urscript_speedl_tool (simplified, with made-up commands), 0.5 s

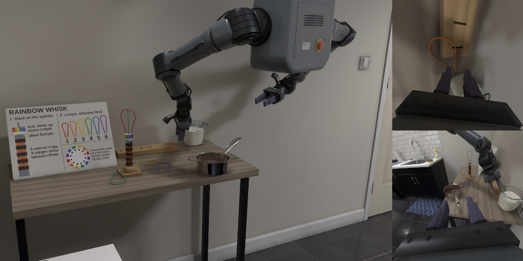R 325 361 1877, -73 29 -63, -67 -7 74, 43. L -72 543 1888, -11 88 46, -33 -47 82, 30. Base. Camera 617, 0 26 96, 100 -2 0

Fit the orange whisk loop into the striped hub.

right: speedl(in_tool([0.000, 0.000, 0.000, 0.00, 0.00, 0.00]), a=5)
right: rq_move(139)
left: speedl(in_tool([0.001, -0.016, 0.067, -0.04, -0.01, -0.02]), a=5)
left: rq_move(208)
set_base([0.000, 0.000, 0.000])
